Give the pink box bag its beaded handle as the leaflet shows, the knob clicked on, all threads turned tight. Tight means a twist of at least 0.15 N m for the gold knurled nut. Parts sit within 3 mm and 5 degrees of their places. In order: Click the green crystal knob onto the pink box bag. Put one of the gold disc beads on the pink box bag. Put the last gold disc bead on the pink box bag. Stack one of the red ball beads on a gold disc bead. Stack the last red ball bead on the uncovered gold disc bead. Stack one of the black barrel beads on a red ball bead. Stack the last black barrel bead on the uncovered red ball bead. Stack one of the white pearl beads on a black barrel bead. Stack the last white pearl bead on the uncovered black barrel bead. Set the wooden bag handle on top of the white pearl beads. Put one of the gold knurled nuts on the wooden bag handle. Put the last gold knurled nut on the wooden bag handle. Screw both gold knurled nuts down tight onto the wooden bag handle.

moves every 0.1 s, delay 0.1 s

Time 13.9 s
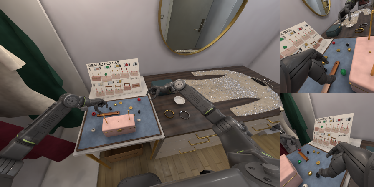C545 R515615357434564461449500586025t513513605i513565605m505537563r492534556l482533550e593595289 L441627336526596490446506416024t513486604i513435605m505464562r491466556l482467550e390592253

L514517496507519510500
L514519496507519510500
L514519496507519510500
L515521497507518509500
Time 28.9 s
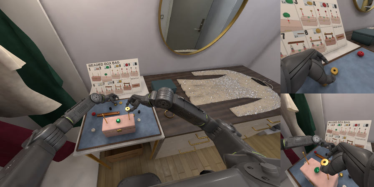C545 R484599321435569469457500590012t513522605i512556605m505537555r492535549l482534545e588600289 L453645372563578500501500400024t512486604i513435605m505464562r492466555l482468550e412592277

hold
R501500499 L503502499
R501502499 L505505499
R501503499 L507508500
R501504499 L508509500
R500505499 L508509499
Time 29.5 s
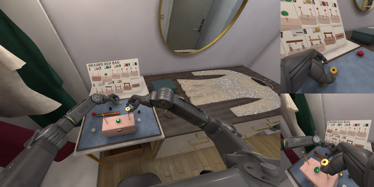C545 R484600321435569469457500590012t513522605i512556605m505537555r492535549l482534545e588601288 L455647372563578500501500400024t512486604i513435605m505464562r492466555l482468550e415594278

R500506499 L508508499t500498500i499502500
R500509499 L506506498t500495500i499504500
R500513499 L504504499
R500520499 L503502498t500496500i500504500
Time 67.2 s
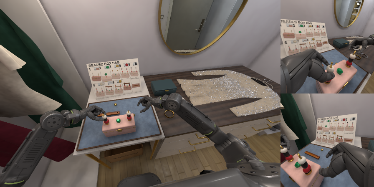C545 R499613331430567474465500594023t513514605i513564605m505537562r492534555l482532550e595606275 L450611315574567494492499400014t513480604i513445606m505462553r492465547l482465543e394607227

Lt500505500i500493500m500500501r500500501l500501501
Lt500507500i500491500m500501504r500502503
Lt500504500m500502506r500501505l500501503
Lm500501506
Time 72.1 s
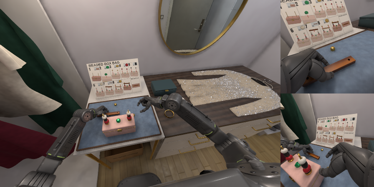C545 R499613331430567474465500594023t513514605i513564605m505537562r492534555l482532550e595605275 L439650345547588507516500401009t513478604i513448605m506463557r491466551l482467546e409614244

R501470498e500473502 L500469499t500493498i501507498r500500498l500499498e500474501
R501468498e499472502 L500467499t500494499i501506499r500499499e500473502
R500470498e499473502 L500469499i501506498l500499500e500473502
R500472499e499474502 L500472499m500500501e500473502
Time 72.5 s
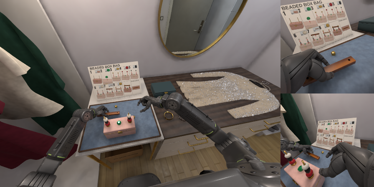C545 R500611331430567474465499594023t513514605i513564605m505537562r492534555l482532550e595604276 L439649345547588507516500401010t512478605i513447606m506463555r492466549l482466544e409614244

R500475499e499475501 L500475499e500474501
R500481499e499477498 L500481499e502475501
hold
hold
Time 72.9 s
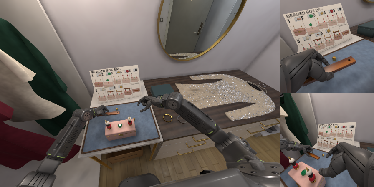C545 R499612331430567474465500594023t513514605i513564605m505537562r492534555l482532550e595605275 L439649345547588507516500401010t512478605i513448605m506463556r492465549l482466545e409614244

hold
hold
hold
hold
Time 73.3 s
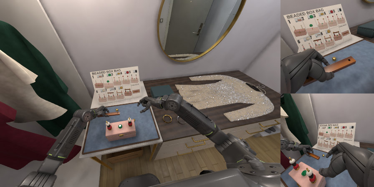C545 R499613331430567474465500594023t513514605i513564605m505537562r492534555l482532550e595606275 L439650345547588507516500401010t512478605i513448605m506463556r492465549l482466545e409615244

R499506501t500501500i500499500 L504493494
R498516503 L509486488
R496532508500500499500 L518475479
R494546511 L526465471500499500500t501493498r500500501l500500501
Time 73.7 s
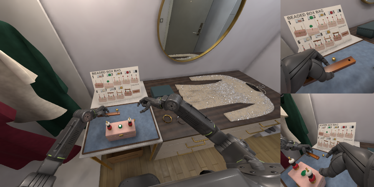C545 R499616332430567474465500594022t513515605i513563605m505537562r492534555l482532550e593607274 L441648343547588507516500401010t512478605i513448605m506463556r492465549l482466545e408616242

R492557514501500498500 L531457466t502491498i501507498
R492562515 L533453465500498500500t502490498i501509498m500500499r500499499l500500499
R491564516501501497500 L534449468500498500500t501490497i501510497m500499498e497498499
R491564516501501497500 L535447470t501489497i502512496r500499498e488489510
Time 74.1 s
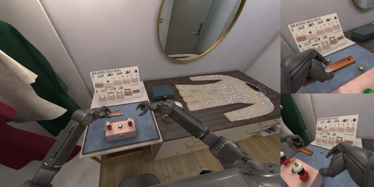C545 R496635337432568474464500593022t513515605i513563605m505537562r492534555l482532550e587612274 L451634332546588509518501402009t513477604i513447606m506463555r492465549l482466545e408617237

R491563516 L534449470t501488497i502513496l500499499e478480517
R492559515501500498500 L533455467m500500499e475475520
R494547512 L526467470499500499500e478477517
R496533508 L519478475r499500499e483481513
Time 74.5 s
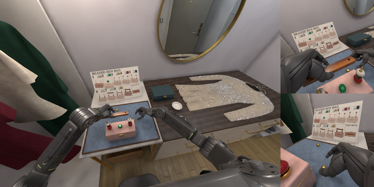C545 R493657343433570474464500593022t513515605i513563605m505537562r492534555l482532550e578616276 L463617322546588510519501402010t513477604i513448606m506462553r492464548l481465543e401610243

R498518504501501499500 L510489485e489488508
L505495492e494493505
hold
Lt500491498i501508498
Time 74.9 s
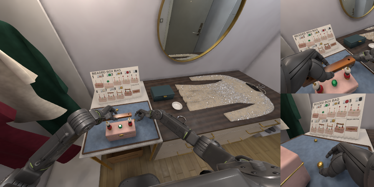C545 R493663345434571475465500593022t513515605i513563605m505537562r492534555l482532550e575616276 L466613317546588509519500402010t513477604i513448606m506462553r491464547l481465543e398607245

Lt500494499i501505499m500500501r500500501l501501500
Ll501501501
Li501506498m500500502r500501502
Ll500501501
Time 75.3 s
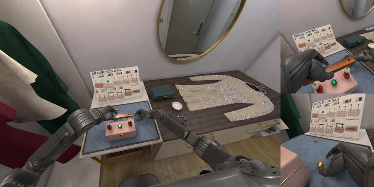C545 R493663345434571475465500594022t513515605i513563605m505537562r492534555l482532550e575616276 L466613317546588509519500402010t513478605i513447606m506462554r491464548l482465544e398607245

hold
hold
R498502498 L500504499500499500500
R496506497 L499510500501498499500e497498495
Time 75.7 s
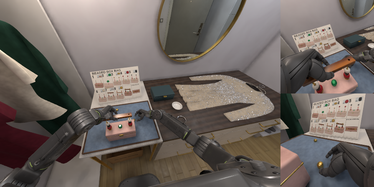C545 R493663345434571475465500594022t513515605i513563605m505537562r492534555l482532550e575617276 L466613317546588509519500402010t513478605i513447606m506462555r491465549l482466544e398607244

R493509496 L499514500e495497494
R492510495 L499514500e494495496
R491510495 L500510499500499500500e496497498
R491509495t500503500i500497500 L500507499
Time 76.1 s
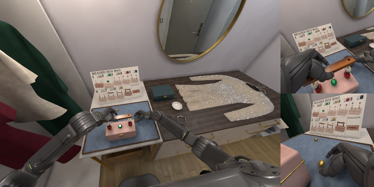C545 R490667344434571475465500594022t513515605i513563605m505537562r492534555l482532550e572618276 L466618318547588510521500402010t513478605i513447606m506462555r491465549l482466544e396606243

R493506497t500505500i500495500 L500505499
R496504498t500505500i500495500 L501506499
Rt500505500i500495500 L501507499
Rt500504500i500495500 L501509499t501495499i501505499m500500501l501500501
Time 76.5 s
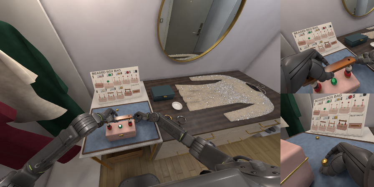C545 R488669343434571475465500594015t513519605i513558606m505537562r492534555l482532550e571618276 L466620318547588510521500402010t513478605i513447606m506462555r491465549l482466544e396606242

R500500499t500505500i500495500 L500511499t500498500i500502500l500500501
Rt499505500i500494500 L500511499t500501500i500499500m500500499l500500499
Rt499506500i500494500 L500507499t500501500i500499500m500500499l500500499
Rt499504499i500496499 Lt500502500i500498500
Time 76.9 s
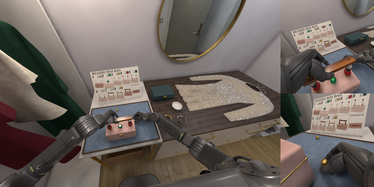C545 R488669343434571475465500594011t514522605i513554606m505537562r492534555l482532550e570618276 L466624318547588510521500402012t513479605i513446606m506462555r491465549l481466544e397607240

Rt500509497i501492497m500500498r500500499l500501499 Lt500503500i500498500
Rt500513496i502487495m500500497r500500497l501500498 Lt500505500i500493500m500500501r500500501l500500501
Rl501500498 Lt500507500i500491500m500500502r500501502l500500502
Rt500514496m500500497r500500498l501500498 Lt500504500m500500505r501502503l501500503
